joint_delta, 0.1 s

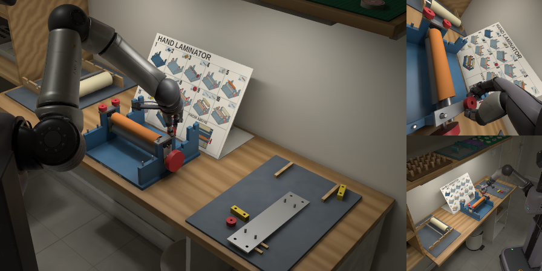R joints 134 -3 -51 118 -72 45 70, 428 -393 999, 0 0 -100, 97 -23 0, 17, tips 6 24 104, 21 52 105, 5 55 105, -8 36 47. Torso joints 817. Base. Camera -821 -395 1779, 84 -6 -54, -6 -100 2

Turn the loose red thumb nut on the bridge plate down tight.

R501497499501503493508485t515524491i497488496m499488495r500499501 B500500500
